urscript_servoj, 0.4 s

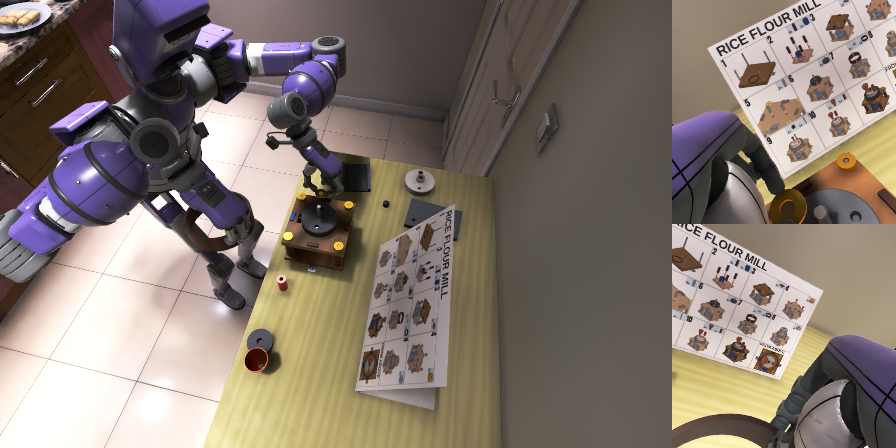R joints 142 62 -82 122 84 -93 62, 460 -213 1178, 0 0 -100, 100 -6 0, 0, tips 14 40 124, 19 54 125, 4 51 126, -12 45 120. L joints 120 36 -82 120 59 -89 97, 504 33 1056, 4 -21 -98, -98 -18 0, 13, tips 17 -26 107, 18 -64 108, 6 -44 68, -10 -42 60. Torso joints 424. Base. Camera 816 -452 1786, -27 48 -83, 86 50 1
servoj([2.4835, 1.0792, -1.4233, 2.1222, 1.4617, -1.6278, 1.0850]) # right
rq_move(255) # right
set_thumb([0.014, 0.040, 0.124]) # right
set_index([0.019, 0.054, 0.125]) # right
set_middle([0.004, 0.051, 0.126]) # right
set_ring([-0.012, 0.045, 0.120]) # right
servoj([2.0871, 0.6246, -1.4350, 2.0894, 1.0325, -1.5446, 1.6930]) # left
rq_move(221) # left
set_thumb([0.017, -0.026, 0.107]) # left
set_index([0.018, -0.064, 0.108]) # left
set_middle([0.006, -0.044, 0.068]) # left
set_ring([-0.010, -0.042, 0.060]) # left
set_torso([0.424])
set_base([0.000, 0.000, 0.0000])

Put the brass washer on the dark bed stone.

servoj([2.4851, 1.0784, -1.4218, 2.1204, 1.4648, -1.6294, 1.0843]) # right
set_thumb([0.018, 0.069, 0.110]) # right
set_index([0.020, 0.035, 0.117]) # right
set_middle([0.004, 0.045, 0.122]) # right
set_ring([-0.012, 0.044, 0.119]) # right
servoj([2.0789, 0.5905, -1.4761, 2.0737, 0.9957, -1.5208, 1.7281]) # left
rq_move(228) # left
set_thumb([0.017, -0.027, 0.106]) # left
set_index([0.018, -0.061, 0.107]) # left
set_base([0.000, 0.000, 0.0001])
